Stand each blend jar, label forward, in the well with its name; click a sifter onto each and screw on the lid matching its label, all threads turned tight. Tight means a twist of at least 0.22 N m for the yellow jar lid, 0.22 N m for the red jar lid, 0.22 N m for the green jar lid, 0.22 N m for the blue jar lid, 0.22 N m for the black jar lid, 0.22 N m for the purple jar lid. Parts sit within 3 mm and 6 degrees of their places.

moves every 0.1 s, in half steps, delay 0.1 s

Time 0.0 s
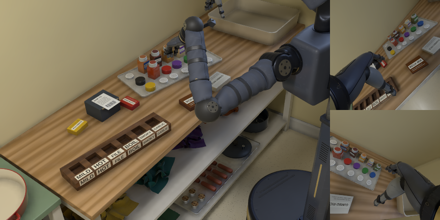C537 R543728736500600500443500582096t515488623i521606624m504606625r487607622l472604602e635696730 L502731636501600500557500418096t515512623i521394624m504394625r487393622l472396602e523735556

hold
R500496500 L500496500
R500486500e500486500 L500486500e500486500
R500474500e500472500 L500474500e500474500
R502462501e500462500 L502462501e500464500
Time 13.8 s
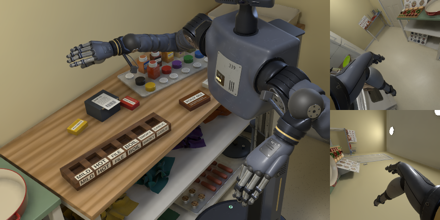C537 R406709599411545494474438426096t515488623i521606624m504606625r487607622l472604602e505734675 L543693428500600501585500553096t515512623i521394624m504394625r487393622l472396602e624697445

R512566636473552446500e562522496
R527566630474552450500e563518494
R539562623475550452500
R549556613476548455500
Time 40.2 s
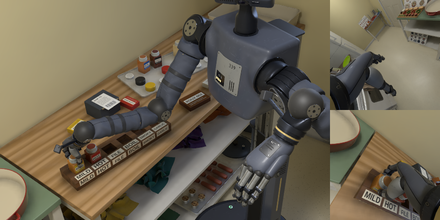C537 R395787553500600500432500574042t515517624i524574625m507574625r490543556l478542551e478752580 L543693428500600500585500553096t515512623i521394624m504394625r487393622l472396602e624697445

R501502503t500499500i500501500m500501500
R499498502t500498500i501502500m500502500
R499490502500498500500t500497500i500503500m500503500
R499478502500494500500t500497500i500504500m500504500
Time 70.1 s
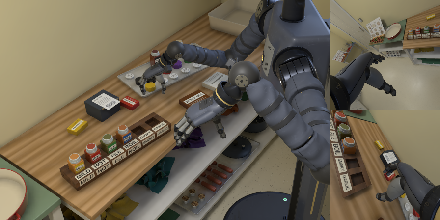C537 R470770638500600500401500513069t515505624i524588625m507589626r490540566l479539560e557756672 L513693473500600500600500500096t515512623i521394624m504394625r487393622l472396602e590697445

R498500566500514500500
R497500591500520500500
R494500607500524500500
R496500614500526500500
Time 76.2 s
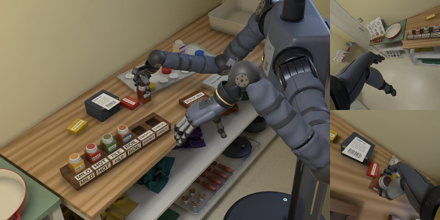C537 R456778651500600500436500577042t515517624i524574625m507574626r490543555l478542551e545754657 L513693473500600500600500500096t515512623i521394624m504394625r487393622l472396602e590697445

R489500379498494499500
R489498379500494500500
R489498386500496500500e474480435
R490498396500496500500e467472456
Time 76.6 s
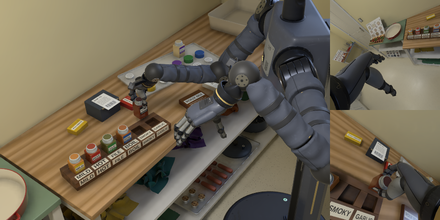C537 R453778621500600500433500574042t515517624i524574625m507574626r490543555l478542551e538751637 L513693473500600500600500500096t515512623i521394624m504394625r487393622l472396602e590697445

R494498425e470472480
R497500455498498499500e479480493
R500504481e490490499
R500506494
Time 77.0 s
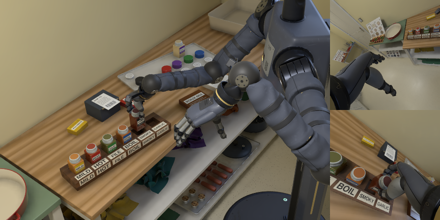C537 R452778606501600500432500573042t515517624i524574625m507574626r490543555l478542551e533747634 L513693473500600500600500500096t515512623i521394624m504394625r487393622l472396602e590697445

R500504500
hold
hold
hold
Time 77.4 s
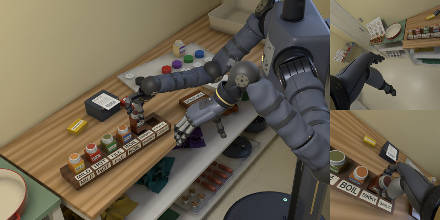C537 R452779606501600500432501573042t515517624i524574625m507574626r490543555l478542551e533747634 L513693473500600500600500500096t515512623i521394624m504394625r487393622l472396602e590697445

hold
Rt503529492
hold
R503502499
R503506499502502501500e496498507
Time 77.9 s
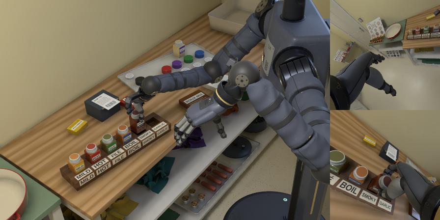C537 R452779606501600500432501573042t515517624i524574625m507574626r490543555l478542551e533747634 L513693473500600500600500500096t515512623i521394624m504394625r487393622l472396602e590697445

R502510501e493496510
R501514503e495496511
R500522500
R500528500
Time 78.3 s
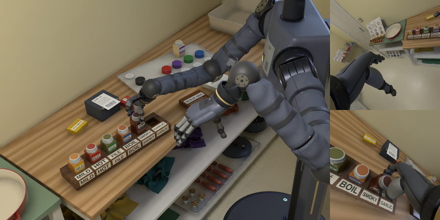C537 R452783606501600501432500574042t515517624i524574625m507574626r490543555l478542551e533747636 L513693473500600500600500500096t515512623i521394624m504394625r487393622l472396602e590697445

R502526501
R500516500
R500508500
hold
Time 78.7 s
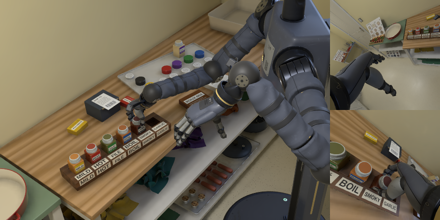C537 R452787606500600501432500574042t515517624i524574625m507574626r490543555l478542551e534748636 L513693473500600500600500500096t515512623i521394624m504394625r487393622l472396602e590697445

hold
R502502501t501515498i499492499m499492498
R502504501t499500500i500499500m500499500
R502502501t500498500i500501500m500501500
R502498501t500498500i500503500m500503500
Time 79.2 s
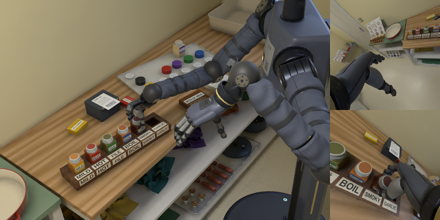C537 R452787606500600501432500574045t515515624i524575626m507575626r490543555l478542551e534748636 L513693473500600500600500500096t515512623i521394624m504394625r487393622l472396602e590697445

R500490500t500497500i500504500m500504500
R499478502t500494500i500508500m500508500r500499502l500499501
R499454502t500490500i500512500m500512500r500498506l501497503
R502440507t500492500r500499504l500499504
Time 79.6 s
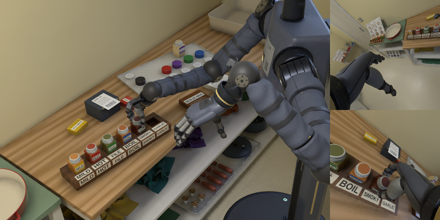C537 R452782606501600501432500574060t515509624i524584626m507584626r490542558l478541552e533747636 L513693473500600500600500500096t515512623i521394624m504394625r487393622l472396602e590697445

R506448523t500496500r500497504l500499503
R512470543r500499505l501499506
R519488575e516514564
R526496600
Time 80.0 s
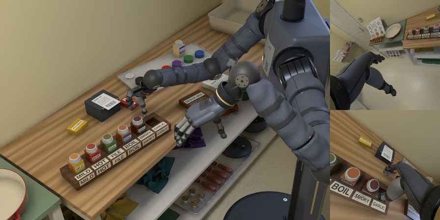C537 R455774615500600501432500574069t515505624i524589626m507589626r490540564l479539558e534748644 L513693473500600500600500500096t515512623i521394624m504394625r487393622l472396602e590697445

R531500616r500500502
R532500621500498500500
R532500621
R532500621e549500591
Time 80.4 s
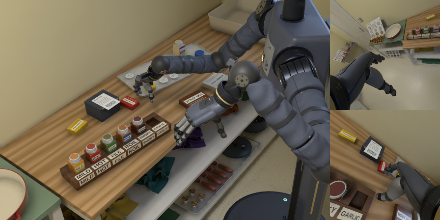C537 R462774642500600500432500573069t515505624i524589626m507589626r490540566l479539559e544752664 L513693474500600500600500500096t515512623i521394624m504394625r487393622l472396602e590697445

R532500621e552492589
R531500623
R532500621
R532500621500498500500
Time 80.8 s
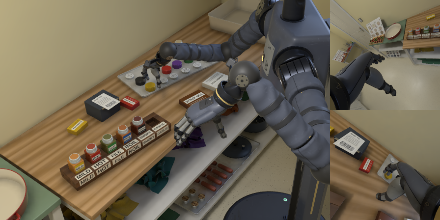C537 R469774668500600500432500573069t515505624i524589626m507589626r490540566l479539559e557749682 L513693474500600500600500500096t515512623i521394624m504394625r487393622l472396602e590697445

R532500621
R532500621e560468569
R534500621
R534498621
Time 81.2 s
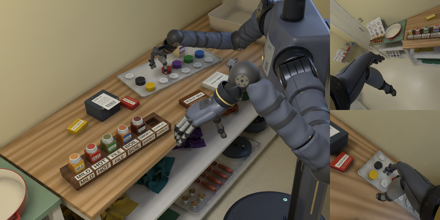C537 R476774695500600500431500572069t515505624i524589626m507589626r490540566l479539559e570743697 L513693473500600500600500500096t515512623i521394624m504394625r487393622l472396602e590697445

R532500621
R532500621500500500500
R532500621
R532500621
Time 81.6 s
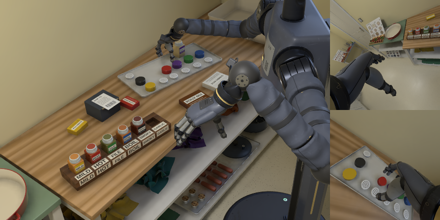C537 R484774722500600500431500572069t515505624i524589626m507589626r490540566l479539559e581735706 L513693473500600500600500500096t515512623i521394624m504394625r487393622l472396602e590697445

R532500621500498500500
R532498621
R532498621
R532500621
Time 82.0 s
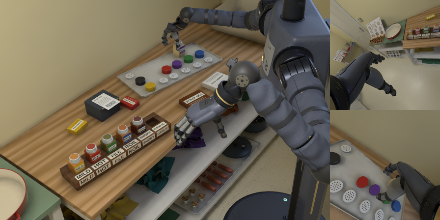C537 R491774748500600499430501571069t515505624i524589626m507589626r490540566l479539559e586728711 L513693474500600500600500500096t515512623i521394624m504394625r487393622l472396602e590697445

R530502614
R527504603
R520516577
R514530550502500501500
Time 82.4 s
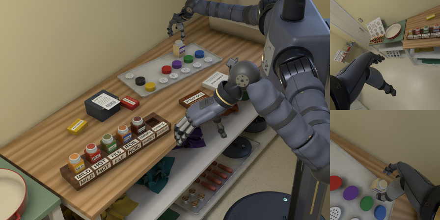C537 R497775770500600499430501571069t515505624i524589626m507589626r490540566l479539559e583724713 L513693474500600500600500500096t515512623i521394624m504394625r487393622l472396602e590697445

R506530523
R502522507
hold
R501504498
